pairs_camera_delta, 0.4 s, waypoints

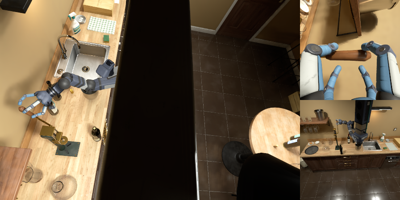R -712 56 1081, -75 62 -23, -54 -77 -35, 81, tips 0 -50 146, 49 0 147, 0 47 146, -47 0 146. Base. Camera 1793, 18 -43 -89

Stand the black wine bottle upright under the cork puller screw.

position x=+25 y=-19 z=+1 rotation rx=-9.5 ry=-3.3 rz=+1.4 grip=+34 thumb thumb_x=+0 thumb_y=-17 thumb_z=+0 index index_x=+17 index_y=+0 index_z=+0 middle middle_x=+0 middle_y=+19 middle_z=+0 ring ring_x=-19 ring_y=+0 ring_z=+0 | base forward=+0 left=+0 turn_left=+0.0
